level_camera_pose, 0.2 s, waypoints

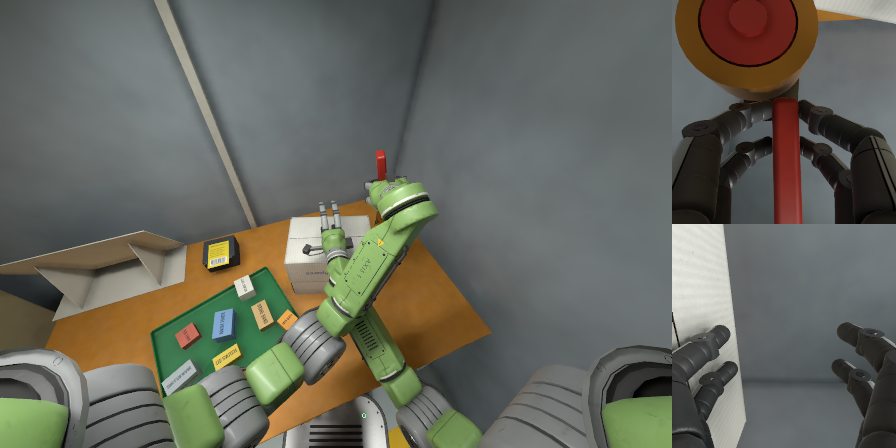R -26 522 500, -18 5 98, -1 -100 5, 90, tips 19 -53 147, 18 53 146, -18 53 147, -18 -53 147. L 128 383 476, 5 51 86, -99 16 -4, 15, tips 19 16 147, 18 -15 145, -18 -15 145, -18 16 146. Base. Head 0 48. Camera 808, 0 74 67, 100 0 0
R493631375482505598499400505090t500500500i500500500m500500500r500500500 L532596369505551586401516496015t500500500i500500500m500500500r500500500 B500500500 E500500

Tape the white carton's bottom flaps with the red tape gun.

R494633375482505598499400505091t500499500r500485497 L525596369506551586402518496001t500467480i501544470m501541473r501454468 E495496
